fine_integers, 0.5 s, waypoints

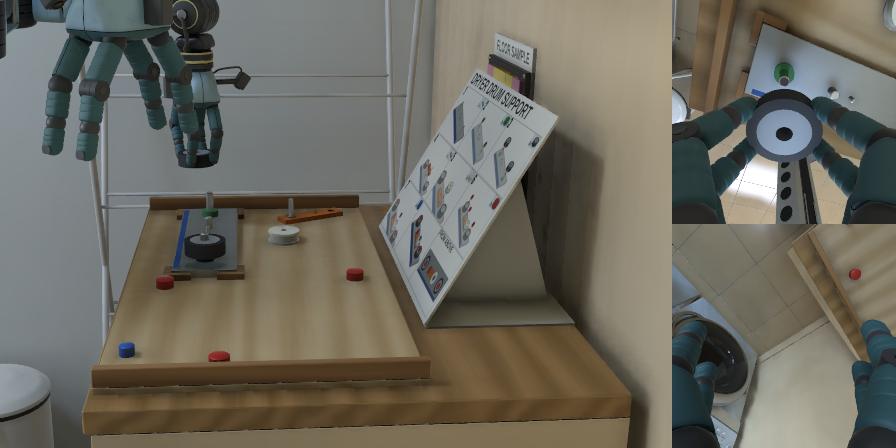R 569 -20 304, 0 0 -100, 0 100 0, 112, tips 19 -66 131, 19 66 131, -19 66 131, -19 -66 131. L 190 565 127, 0 0 -100, 82 -57 0, 37, tips 19 27 130, 19 -27 130, -19 -28 131, -19 28 130. Base. Camera 1146 -657 473, -47 83 -29, 87 50 1
56940,-1972,30447,-14,-31397,28,11170,1857,-6587,13115,1857,6572,13120,-1857,6573,13120,-1857,-6572,13121,19005,56509,12658,27801,14549,-8,3707,1941,2654,12958,1857,-2672,13047,-1857,-2781,13060,-1857,2829,13048,0,0,0

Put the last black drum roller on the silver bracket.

56936,-1969,30472,-15,-31385,11,11170,1857,-6583,13117,1857,6567,13122,-1857,6567,13122,-1857,-6567,13123,19963,57902,10545,27830,14571,-5,2200,1836,602,12306,2057,627,11647,-1707,618,11660,-1657,-572,11648,-2,-3,3
